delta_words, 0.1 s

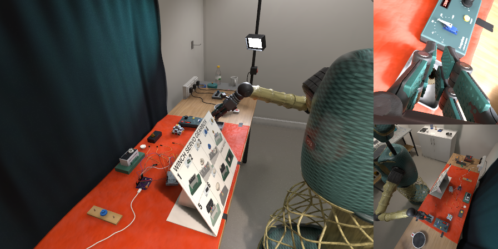R 151 611 1169, -70 71 10, 14 0 99, 10. Base. Camera 701, -2 50 87, 100 5 0

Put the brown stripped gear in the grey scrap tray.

R left 1 down 7 near 2 close 10 B500500500
